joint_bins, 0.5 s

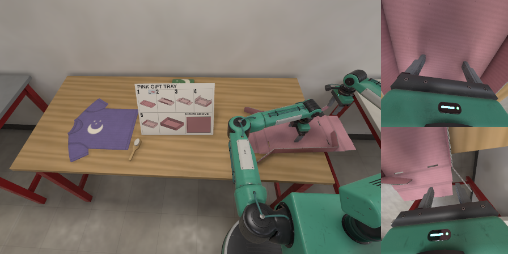R joints 94 37 -88 71 93 -98 -59, 710 -291 891, -5 -1 -100, 100 5 -5, 56. L joints 86 6 -87 80 85 -92 -13, 594 -79 815, 0 0 -100, -100 -6 0, 95. Torso joints 483. Base. Camera -63 437 1777, 58 6 -81, 5 -100 -4

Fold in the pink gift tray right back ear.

112 113 128 99 120 140 114 130 126 128 127 127 127 130 128 222 134 128 128 128
